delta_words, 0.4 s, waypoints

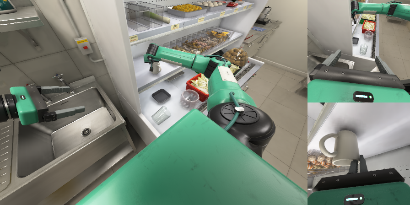R -23 443 782, -9 73 68, -99 2 -15, 8. L -284 270 236, 56 52 65, 72 9 -69, 110. Camera 865, 0 78 63, 100 0 0

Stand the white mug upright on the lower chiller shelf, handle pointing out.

R down 6 tipaway 0 close 8 L near 1
